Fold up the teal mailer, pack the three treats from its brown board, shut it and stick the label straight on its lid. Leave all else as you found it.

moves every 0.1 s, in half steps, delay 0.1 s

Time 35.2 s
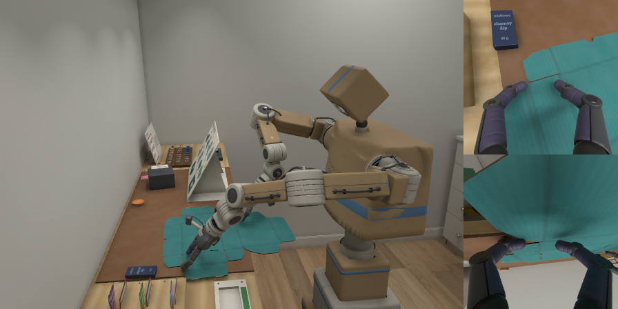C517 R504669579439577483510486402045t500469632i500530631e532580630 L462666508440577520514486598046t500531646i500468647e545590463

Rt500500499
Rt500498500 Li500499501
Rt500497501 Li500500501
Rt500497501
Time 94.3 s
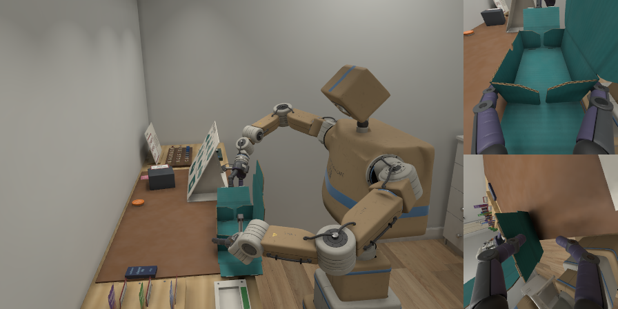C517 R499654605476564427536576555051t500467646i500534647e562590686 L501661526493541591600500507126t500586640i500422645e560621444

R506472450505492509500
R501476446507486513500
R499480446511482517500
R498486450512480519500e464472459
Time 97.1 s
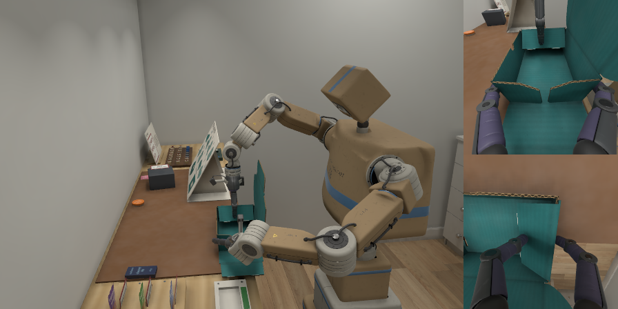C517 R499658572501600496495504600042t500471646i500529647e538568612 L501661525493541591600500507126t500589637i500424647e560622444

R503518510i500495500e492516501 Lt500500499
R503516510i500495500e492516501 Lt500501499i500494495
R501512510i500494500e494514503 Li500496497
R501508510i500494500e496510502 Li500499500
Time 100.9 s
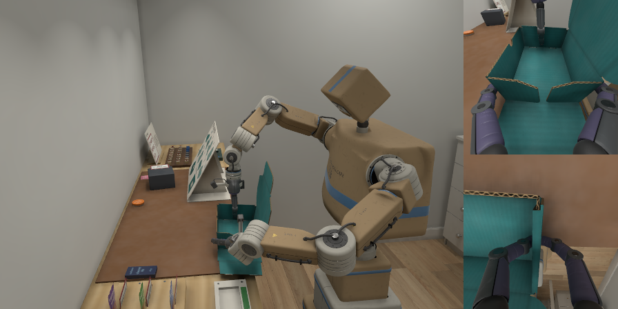C517 R499664577500600496495504600003t500486644i500505644e536571617 L501661525494541591600500507126t500591635i500420644e560621444

R504508504
R504510504
R506512505
hold
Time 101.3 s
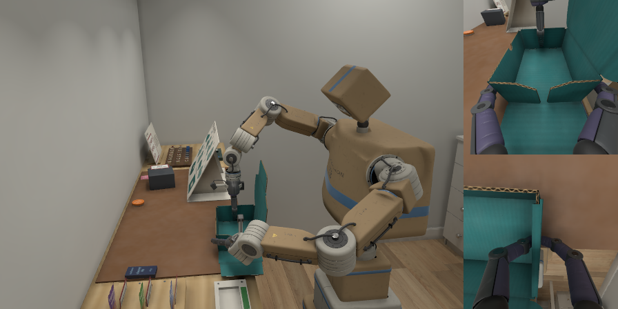C517 R499664577500600496495504600003t500486644i500505644e536571617 L501661525494541591600500507126t500591635i500419644e560621444

Li500501501
hold
Ri500470481 Li500502502
hold
R506514505 Li500503502
R506518505502500500500 Li500502501
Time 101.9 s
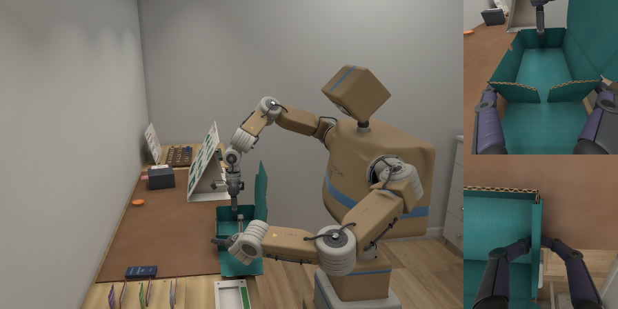C517 R499665577500600496495504600003t500486644i500505643e536571618 L501661525494541591600500507126t500591635i500419644e560621444

R506522505504500500500i500468479 Li500497498
R504524504506500499500 Li500494495
R504528504e491530485 Li500494495
R506530505504498498500e491530491 Li500500499
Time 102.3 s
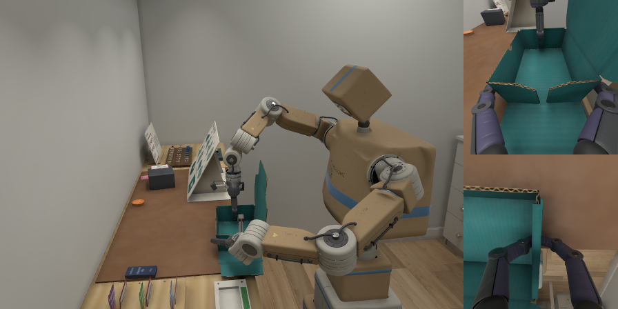C517 R499665577500600498495502600002t500486643i500505643e536572616 L502661525494541591600500507126t500591635i500416642e560621444

R506530505e493526491 Li500504502
Li500505503
R506528505i500470482
hold
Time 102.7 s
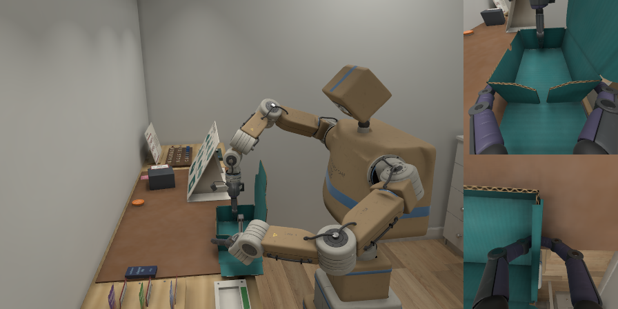C517 R499666577499600498494502600002t500485643i500504641e535574616 L502661525494541591600500507126t500592635i500418643e559621444

R506526505 Li500501501
R506522505500500498500
R506516503496500500500
R506512503494500499500
R506508503494500499500
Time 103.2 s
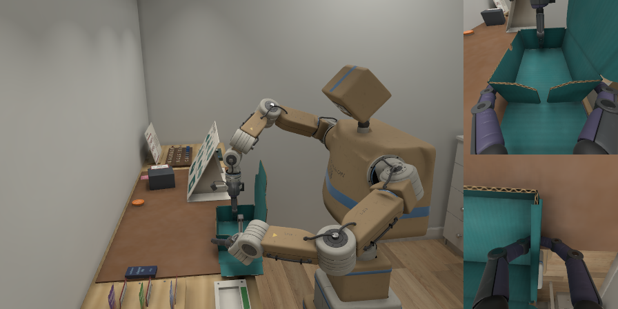C517 R499665577499600496495504600002t500485643i500504642e535574618 L501661525494541591600500507126t500591635i500419643e559621444

R506504501494500497500
R504500500492500497500
R504496498492500499500
R506494499492500501500
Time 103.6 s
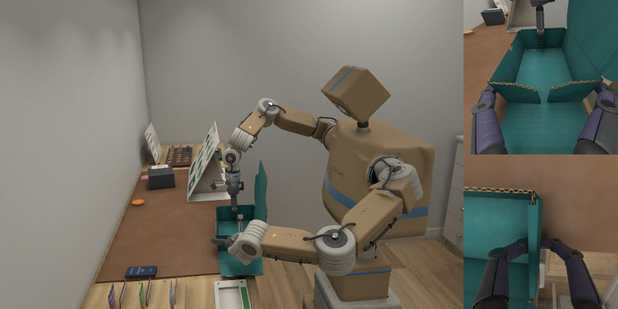C517 R499665577501600491495510599003t500485644i500504642e534574622 L501661525494541591600500507126t500591635i500419644e560621444

R504492498
R504494502498500500500
hold
R502498502
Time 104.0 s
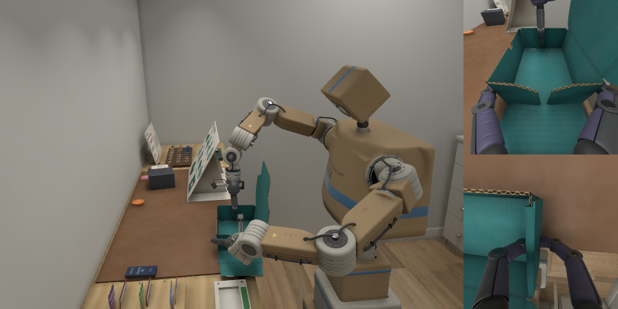C517 R499664577500599488495512599003t500484645i500503642e534573624 L501661525494541591600500507126t500592635i500419644e560621444

hold
hold
R504502502
R504506502504500500500
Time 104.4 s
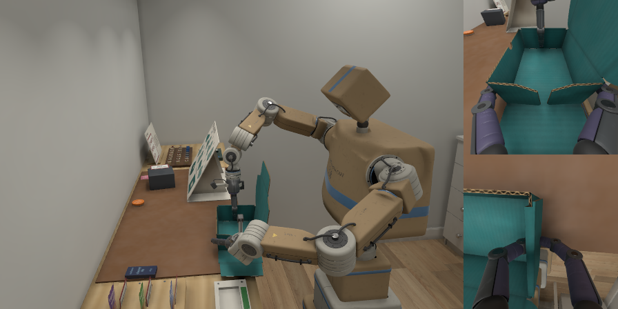C517 R499664577500599488495512599003t500484645i500503642e534573624 L501661525494541591600500507126t500592635i500419644e560621444

R502506502506500501500
R502508504506500501500
R504512504506500501500
R504514504506500501500
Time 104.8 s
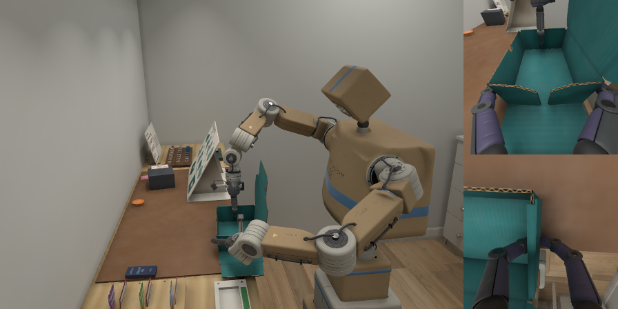C517 R499665577500600492495508600002t500484644i500503642e534574622 L502661525494541591600500507126t500592635i500419644e560621444

R501518506506500499500 Li500501501
R501522506506500499500 Li500502501
R503522506506500501500 Li500503501
Li500504501
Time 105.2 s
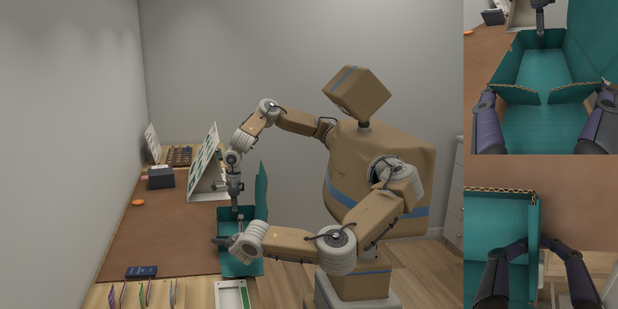C517 R499666577500600495495505600002t500484644i500503642e534574619 L502661525494541591600500507126t500592635i500419644e560621444

hold
hold
R503522506506500499500 Li500501501
R503524508510500499500 Li500500501
hold
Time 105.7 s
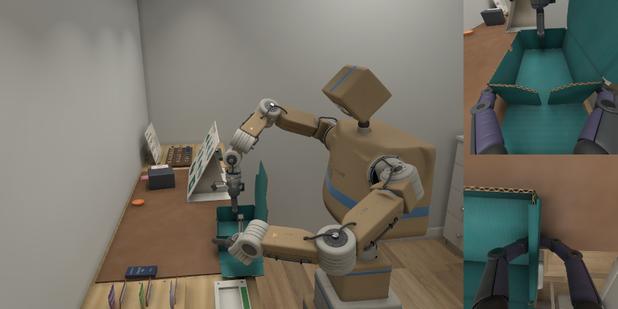C517 R499666577500600496495504600002t500484644i500503641e535574617 L502661525494541591600500507126t500591635i500420644e559621444

R503524508 Li500500501
Li500501501
Li500502501
Rt500524489i500473484
R503524506506500499500t500522490i500476486 Li500500499
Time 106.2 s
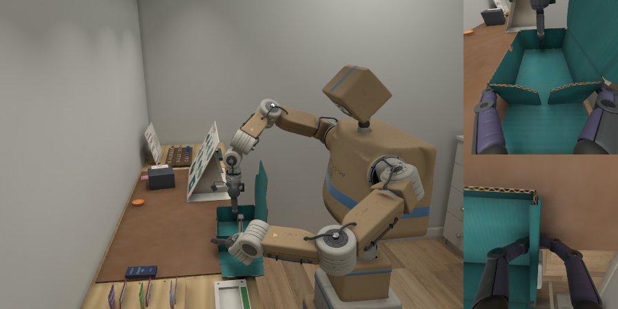C517 R499666577500600498494502600002t500484644i500502641e535574616 L502661525494541591600500507126t500591635i500419644e559621444

R503524506510500499500t500520491i500477487 Li500497498
R503524506512500501500t500519492i500479489 Li500497497
R504522504512500501500i500480490 Li500500499
R504522504512500499500t500518493i500481491 Li500502501
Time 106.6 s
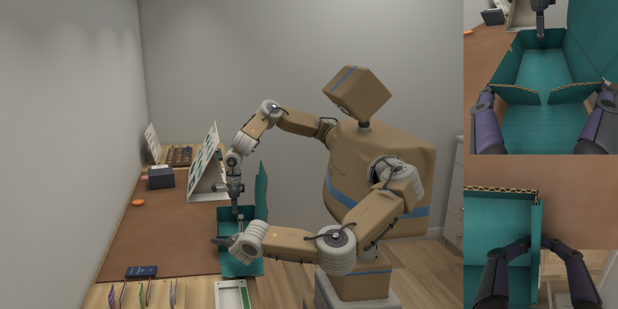C517 R499666577499600504494496600003t500484644i500503641e536574612 L502661525494541591600500507126t500591635i500417642e559621444

R504520504510500499500
hold
Rt500517494 Li500501501
hold
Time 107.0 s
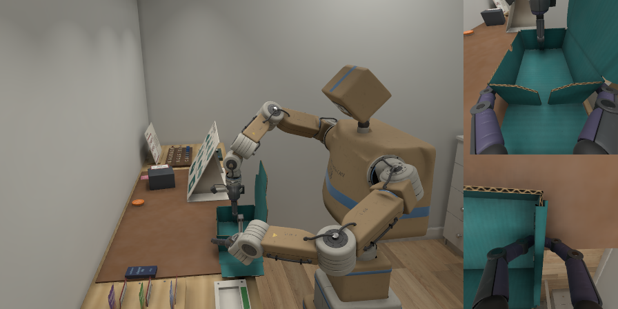C517 R499667576499600507495493600003t500484644i500504642e536575609 L502661525494541591600500507126t500592635i500419644e559621444

Ri500481491
Rt500520492i500477487
R503512506498500500500t500524489i500471482
R503510506494500499500t500524488i500470481
R503506506492500499500t500524488
R503504506490500499500
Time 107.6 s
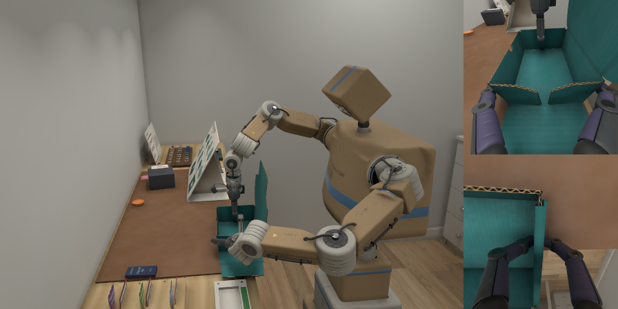C517 R499667576499600504495496600003t500484644i500504642e536575611 L501661525494541591600500507126t500592635i500419644e560621444

R504500504490500499500
R504498502490500499500
R504496502
hold
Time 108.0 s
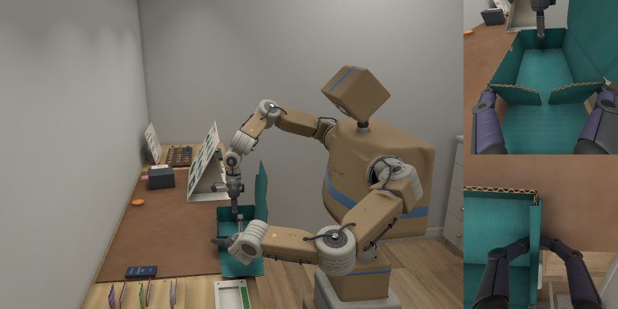C517 R499666576500600497495503600003t500484644i500503642e535574617 L501661525494541591600500507126t500592635i500419644e560621444

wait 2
Rt500519491i500477486
Rt500507497i500492496
Rt500499500i500501500
Rt500497500i500503500
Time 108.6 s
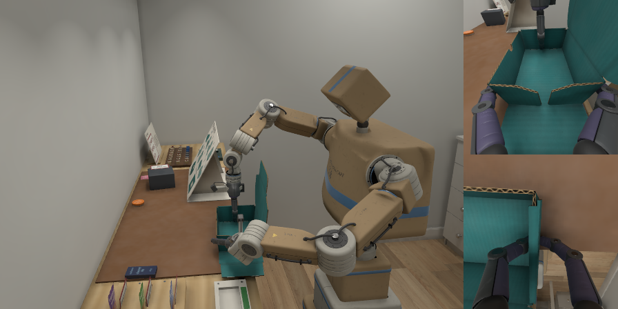C517 R499666576500600496495504600004t500483645i500504643e535574618 L501661525494541591600500507126t500592635i500419644e560621444

Rt500496500i500504500
Rt500492500i500515502
Rt500492501i500516503
Rt500498501
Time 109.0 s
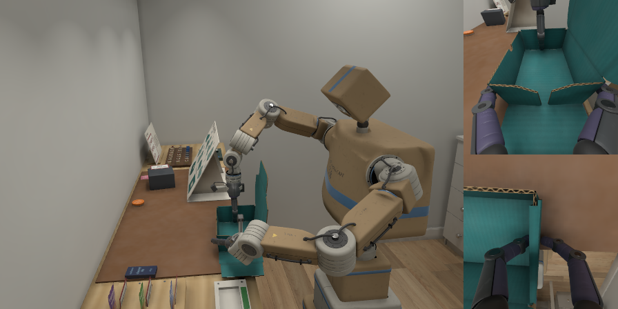C517 R499666576500600496494504600021t500476645i500513644e535574618 L501661525494541591600500507126t500592635i500419644e560621444

Rt500502501i500506502
hold
hold
R502494502
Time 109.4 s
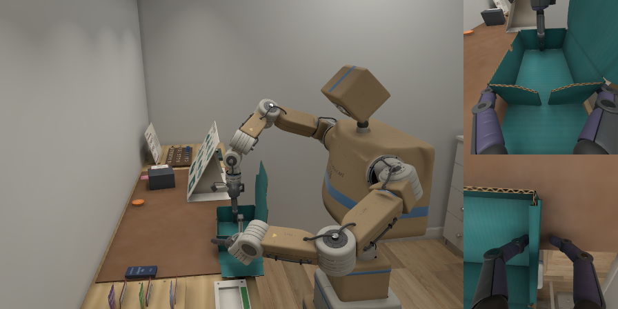C517 R499666576500600496494504600030t500476646i500522646e535574618 L501661525494541591600500507126t500592635i500419644e560621444

R502488500
R504486500
R504486500
R504486500
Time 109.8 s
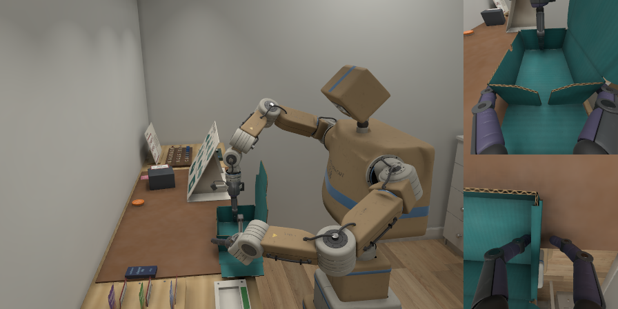C517 R499665576500600496494504600030t500476646i500523646e535573618 L501661525494541591600500507126t500592635i500419644e560621444

R502486500
R502490502
hold
hold
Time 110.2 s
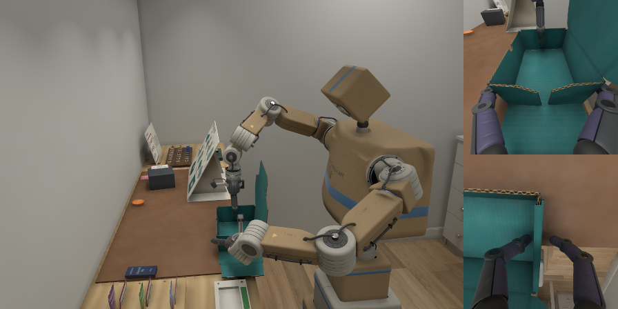C517 R499662576500600496495504600030t500476646i500523646e536572617 L501661525494541591600500507126t500592635i500419644e560621444

Rt500505500i500495500
hold
Rt500505500i500495500
Rt500505500i500495500
Rt500505500i500495500
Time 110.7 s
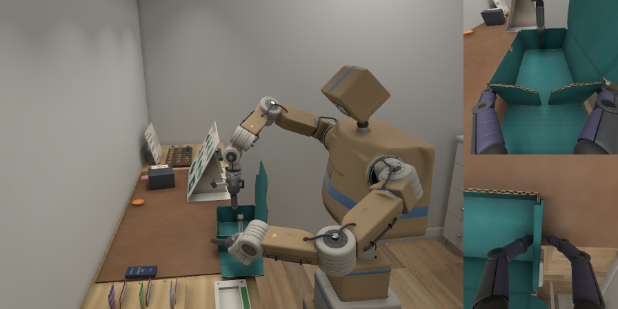C517 R499662576500600496495504600019t500482646i500518647e536572617 L501661525494541591600500507126t500592635i500419644e560621444

Rt500505500i500495500
Rt500499500i500495500
Ri500495500
Ri500495500
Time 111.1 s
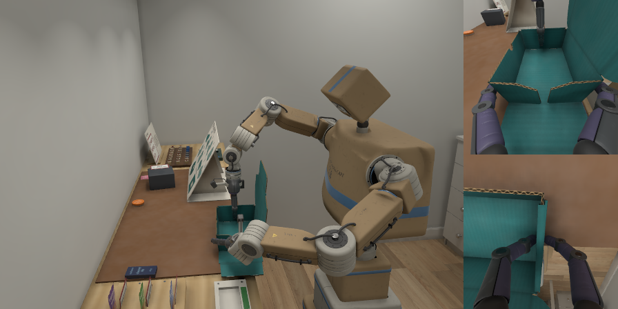C517 R499662576500600496495504600010t500485646i500512647e536572617 L501661525494541591600500507126t500592635i500419644e560621444

Rt500504499i500496498
Rt500513495i500485492
Rt500522490i500472483
Rt500527485i500464475
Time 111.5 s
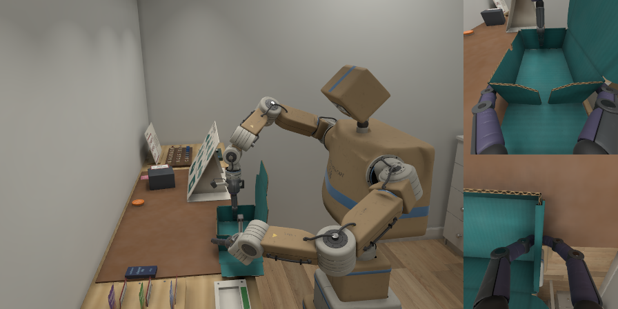C517 R499662576500600496495504600004t500487645i500508645e536572617 L501661525494541591600500507126t500592635i500419644e560621444

R504496504
hold
hold
R502498504
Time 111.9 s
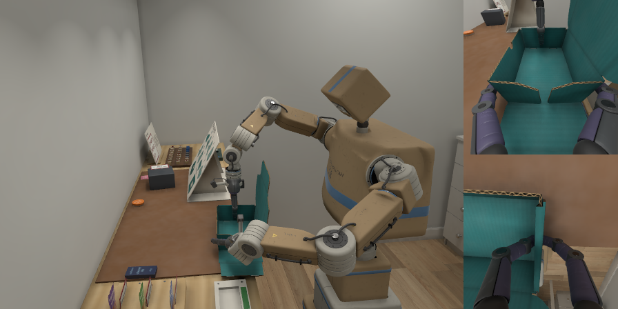C517 R499662576500600496494504600003t500488645i500508645e536572618 L501661525494541591600500507126t500592635i500419644e560621444

hold
R504496504
hold
hold
hold
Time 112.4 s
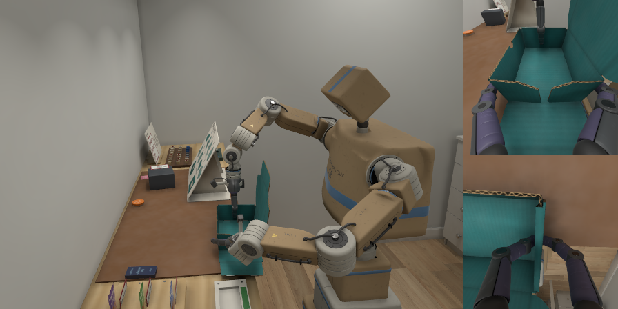C517 R499662576500600496495504600003t500488645i500508645e536571618 L501661525494541591600500507126t500591635i500419644e560621444

R502502502
R502506504
R504508504
R504508504
R503512506
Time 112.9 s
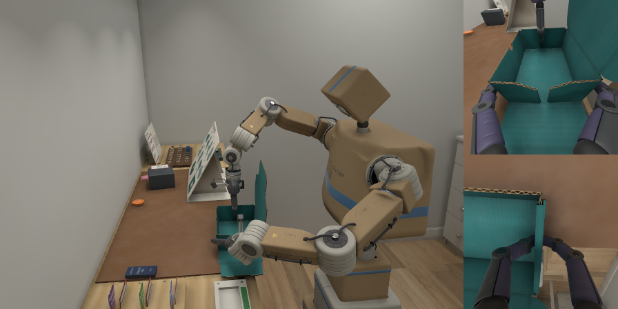C517 R499663576500600496495504600003t500488645i500508645e535572618 L501661525494541591600500507126t500591635i500419644e560621444

R503514506
R503518506i500466478
R503520506i500465477
R503520506
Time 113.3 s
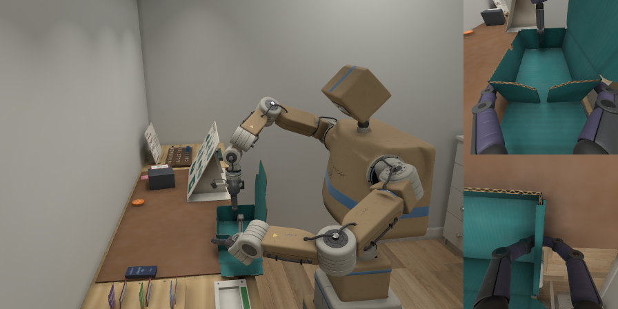C517 R499663576500600496495504600002t500488644i500507644e535572618 L502661525494541591600500507126t500591635i500419644e560621444

hold
hold
R503514506 Lt500495504i500495495
R503508506 L502496500
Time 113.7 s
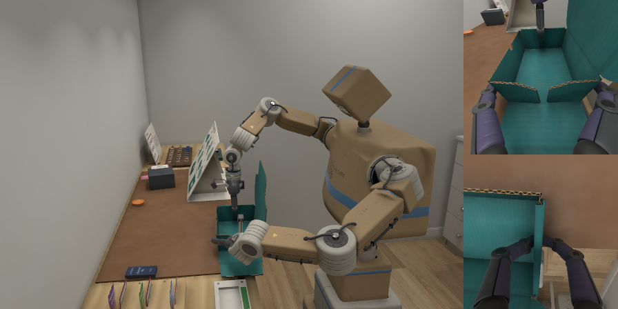C517 R499663576500600495495504600002t500488644i500507644e535573618 L502661525494541591600500507126t500591635i500419644e560621444

R503504506 L504492480i500495496
R504500504 L506488460
R504500504 L506488450
L506488454
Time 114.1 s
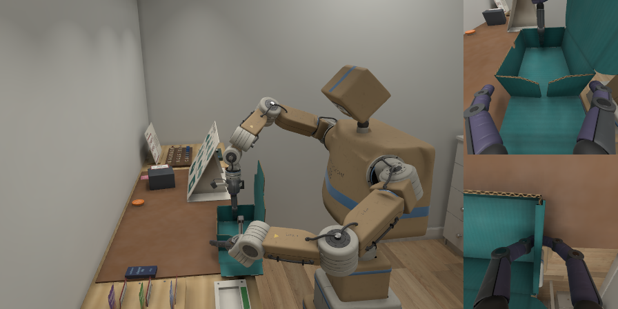C517 R499663577500600496494504600003t500488645i500507644e535572618 L502660519493541591600500507126t500587638i500414639e562619441

L504490472
hold
hold
L504498504
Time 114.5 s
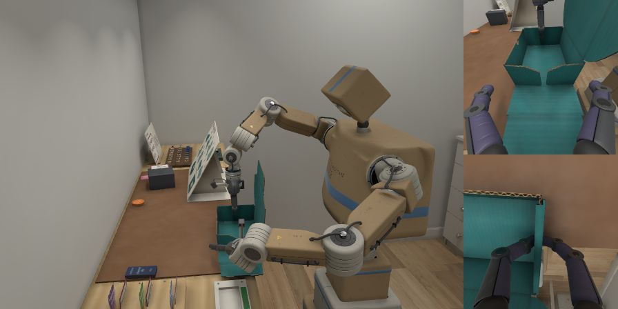C517 R499663577500600496494504600003t500488645i500507644e535572618 L502659514494541591600500507126t500587638i500414639e562618439

hold
hold
L504498504
L503498506
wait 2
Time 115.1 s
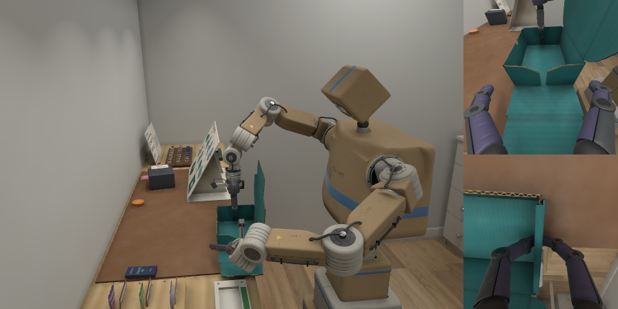C517 R499663577500600496494504600003t500488645i500507644e535572618 L502659514494541591600500507126t500587638i500414639e562618439

hold
L516476483496508522500t500489507i500512507
R504500504500498500500 L527458464494518544500
R502500504 L527456462491528559500t500489506i500512506
L523464470488534569500t500491502i500511503
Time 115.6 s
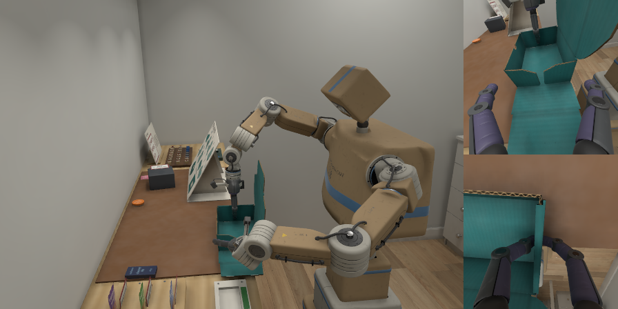C517 R499663577500600496494504600003t500488645i500507645e535572618 L504655510493542591599516501126t500578644i500422644e566616435

R502500504500498500500 L520470476487536577500t500493501i500512501
R500500504 L520472478487538579500t500495500i500513500
L518474480487540579500t500495500i500511500
R500500504500498500500 L518476480487540579500t500491500i500511500e520468484
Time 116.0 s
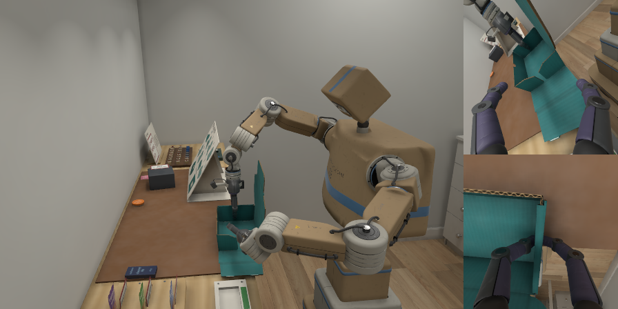C517 R499663577500600496493504600003t500488645i500507645e535572618 L508648504491545589572565474115t500569646i500437647e571609429

L518478480485540579500t500491500i500512500e520468484
L518482482485538573500t500492500i500512500e515472485
R502498504 L511488491492526545500t500493500i500512500e506486497
Lt500493500i500512500
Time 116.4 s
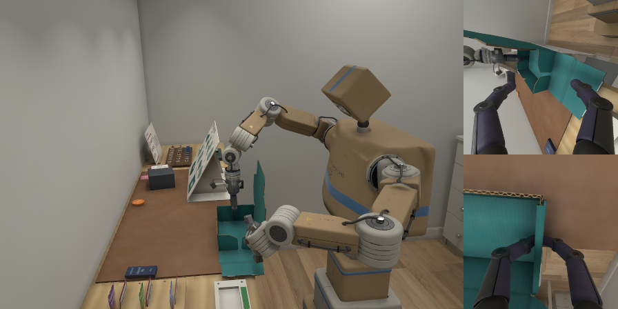C517 R498663577501600496492504600003t500488645i500507645e535572618 L512644498490549587509587452087t500557647i500453647e577602424

L502496504500502502500t500492500i500512500
Lt500491500i500505500
Lt500491500i500505500
Lt500491500
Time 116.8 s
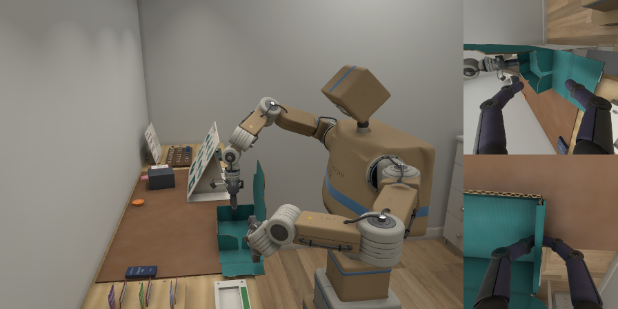C517 R498663577500600496492504600003t500488645i500507645e535572618 L512644498490549587506587452067t500548647i500464647e576602424

R504498500t500516493i500477488 L504494498497506512500t500491500
R506498499t500503499i500496499 L511490491490522543500t500499499i500504499
R507498495t500498500i500501500 L515486485486538567500t500491498i500517496
Rt500496500i500503500 L518486484483544577500t500498500i500503500
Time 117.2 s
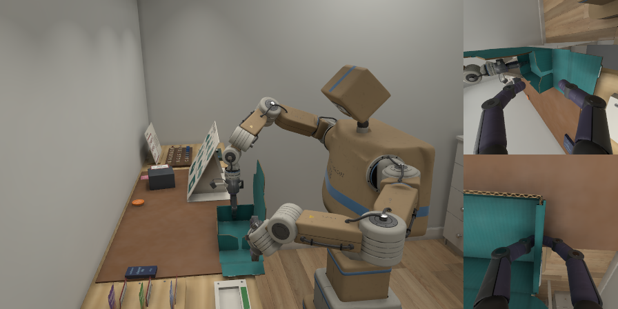C517 R498663577500600496492504600004t500487645i500508645e535572618 L513643497489550586490586449054t500538646i500467647e578601424

Rt500492500i500509500 L516486483483546577500t500487498i500512497
R504500498502500500500t500477500i500524500 L515488485483548577500t500499501i500491502
R504500496506500501500t500484501i500523501 L515490487483548577500
R502498496506500503500i500514501 L513494487483548577500
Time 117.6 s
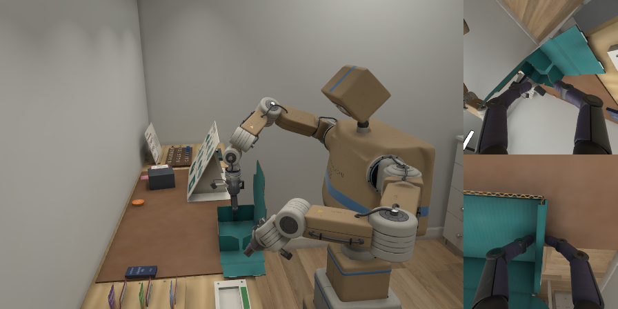C517 R499663575501600497492503600026t500476645i500519646e535572616 L516641493489553584431556455036t500529645i500477645e581598422

R502498496504500502500 L513496487481548575500t500502500
R504498496504500500500 L513496489481548573500e509482495
R504500496506500501500 L513498491481550573500
R502500496506500501500 L513500491479552574500
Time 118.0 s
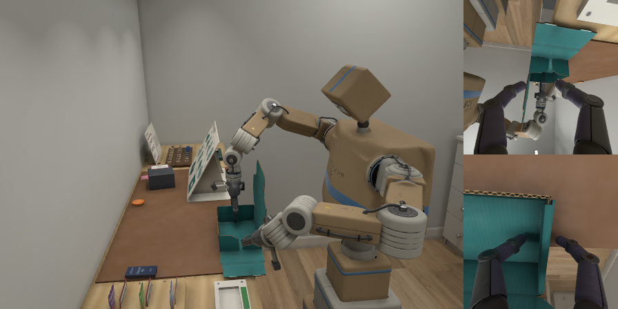C517 R499663574500600501492499600049t500467646i500533647e536572612 L518641490487557581402503482049t500533646i500467647e585595420

R504500496506500501500 L513504493479550572500
R502498496 L512506495480552570500
R504498496504500500500 L510512497480554570500
R504500496506500501500 L508518501480554570500
